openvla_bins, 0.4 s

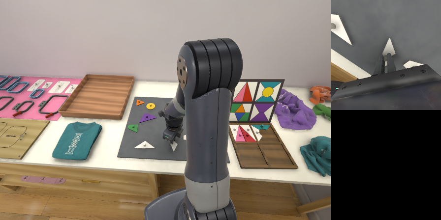R 36 155 763, 0 68 73, 51 -63 59, 10. Base. Camera 690, 0 -69 -73

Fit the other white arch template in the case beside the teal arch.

136 114 114 128 121 120 0 128 128 128
